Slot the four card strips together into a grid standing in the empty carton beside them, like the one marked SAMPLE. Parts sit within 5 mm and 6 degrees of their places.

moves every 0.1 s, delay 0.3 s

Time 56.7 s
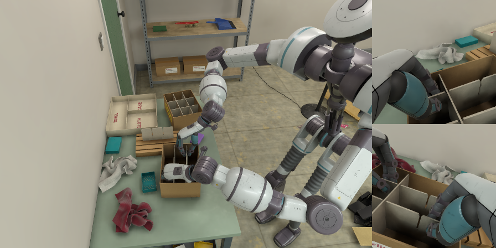C542 R501746469493595471400493500002t522545653i531568654m506568654e546688600 L485746432491591541600509501003t522454653i529430655m506431655e622721372

Rt499500500 Lt500502500
hold
R500499500i499500500 Lm499500500
R500496500 L500497500
R500491500 L500494500
R500484500 L500488500e497494495
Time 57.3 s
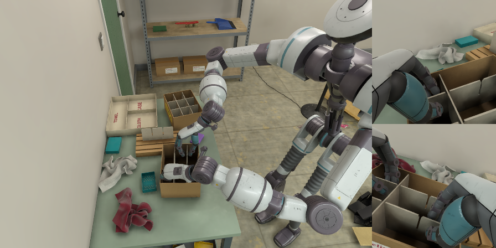C542 R501746469493595471400493500013t521541653i530575654m506575654e546688600 L485746432491591541600509501017t522461653i529423655m506423655e622721372

R499476500500499500500 L500483500
R498467502501497501500e495482505 L500477500
R495463506502494503500e497475509 L500473500501499500500
R487472514505485507500 L500468496503497500500
R480486522509476510500 L500465493507495501500
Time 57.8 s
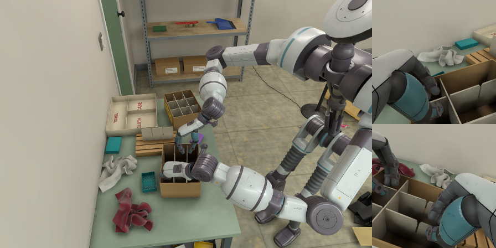C542 R501737469493595470400492499013t521541653i530575654m506575654e545683602 L485740432491591541600509501017t522461653i529423655m505423655e621718370

R477495527510473511500 L500470490510494501500
R476497527510472512500 L500476488513492501500
R476498527510472512500 L500479487514491501500
R476498527510472512500 L500481486514490502500
R477498527509472512500 L500481486514490502500
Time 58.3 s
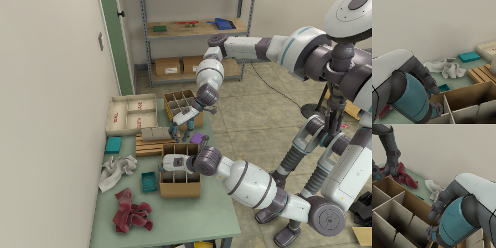C542 R493728478488597479407481468013t521541653i530574654m506575654e548670611 L485725430487587548599510508017t522461653i529423655m505423655e621716368

R478500526509473512500 L500483488514491501500
R479499524508476511500 L500484489512492501500
R481499521507480509500 L500486491510493501500
R484500519507482508500 L500488491509494501500
R485501517507482508500 L500489492509494501500
